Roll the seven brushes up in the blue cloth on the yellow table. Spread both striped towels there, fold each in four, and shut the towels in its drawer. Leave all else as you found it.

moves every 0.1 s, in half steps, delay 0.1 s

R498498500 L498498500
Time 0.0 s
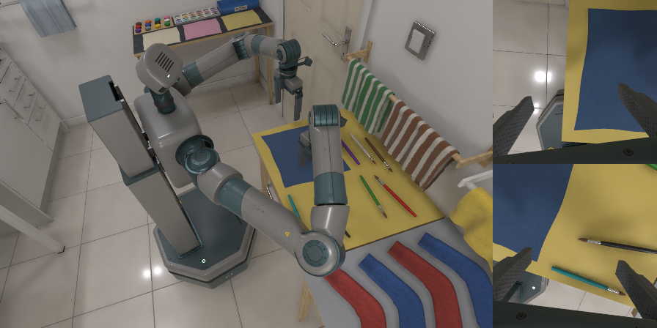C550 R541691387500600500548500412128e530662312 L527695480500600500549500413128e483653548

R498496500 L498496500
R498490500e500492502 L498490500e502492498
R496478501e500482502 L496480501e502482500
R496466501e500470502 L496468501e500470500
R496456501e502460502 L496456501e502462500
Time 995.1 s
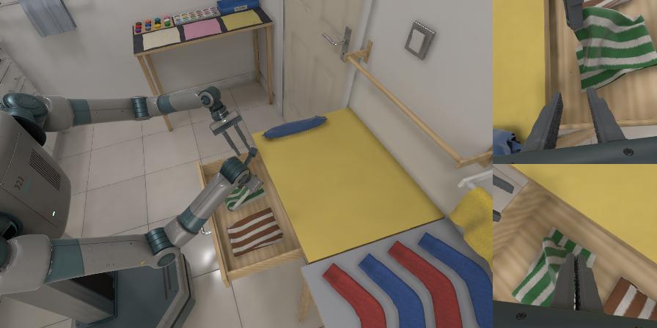C550 R488721409518586548573521435004e413700334 L479716444543580458411531468038e368679484

R471436493522482488500 L482458505484498499500
R471434493523480486500 L480456503484498499500
R471432491525480487500 L480454503483498501503
R473428492525480485500 L479452502481498501500
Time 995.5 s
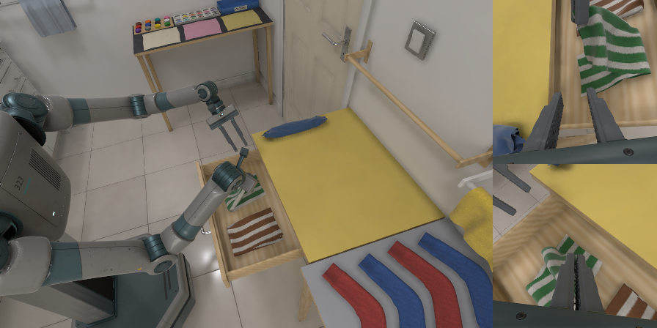C550 R484710408518578560582522447004e410704329 L476709445544575451411528463037e364678487

R473426492527478485500 L478452504481498501500
R473424494527478485500 L476452503481498501500
R475422495527478485500e497506489 L477452501481498501503
R477420493527478485500e500502492 L477450501481498501500
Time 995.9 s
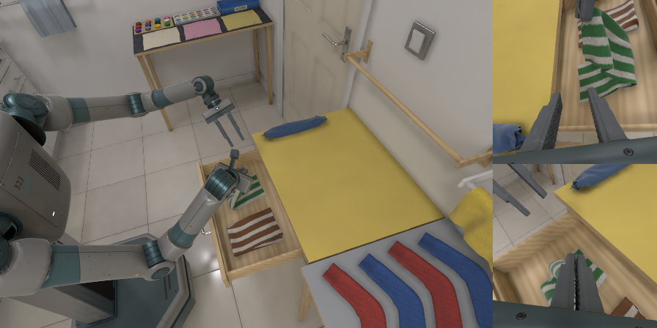C550 R480701407517568571588522458004e409706327 L473703446544571445412524460040e362677489

R477418493528478483500 L475450501480498498500
R479418494528478483500 L475448501480498498500
R479418494528478483500 L475450501479498500504
R481418494528478483500 L475450501479498500500
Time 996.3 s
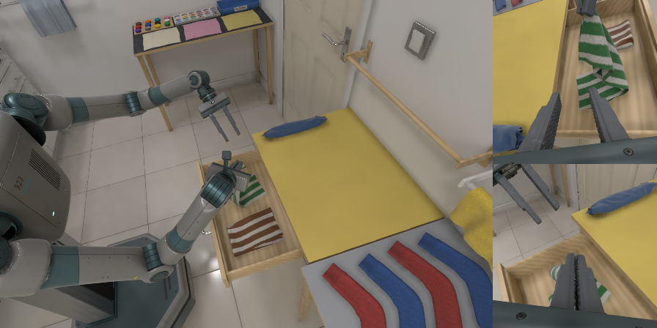C550 R477688407513556582594520471003e409707325 L470695446545565439412520457043e358677491

R483418495528478483500 L475452501481498501500
R485418495528478483500e516488503 L473452498481498501500
R487418496527478485500e519486506 L475450499481498501503
R488420499527478485500e521484508 L475452501481498501500
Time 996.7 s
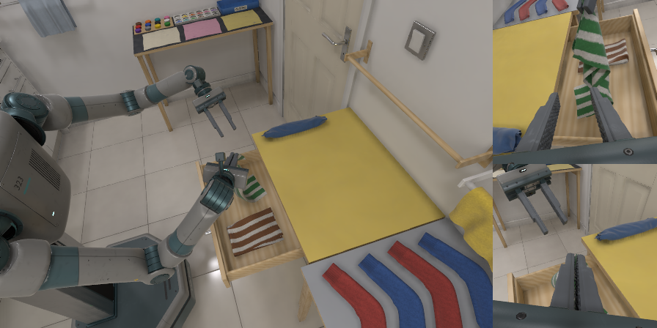C550 R474676406508542590598514485003e411706324 L466688446546558433413515453047e355677493

R490422497525478485500e521482506 L475454501482498499500
R490424497525480485500e523482507 L475456499482498499500
R493424496525480487500e522480509 L477456500482498499500
R493428496523482486500 L477458500484498499500
